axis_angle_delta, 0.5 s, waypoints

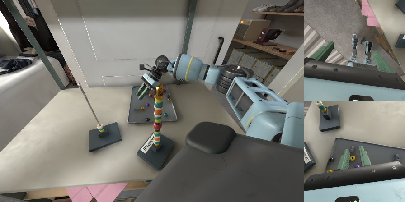R 582 -335 92, 18 66 -73, 96 -27 0, 27. L 318 181 287, 0 0 -100, 0 -100 0, 110. Base. Head -43 40. Camera 182 -57 463, 56 -52 -65, -68 -73 0

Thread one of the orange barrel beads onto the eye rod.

right position: 3.4 -11.2 -1.8; rotation: -0.99 -0.09 -0.05 0.7
left position: 0.0 0.0 0.0
base: 0.0 0.0 0.0
head: 0.1 0.0
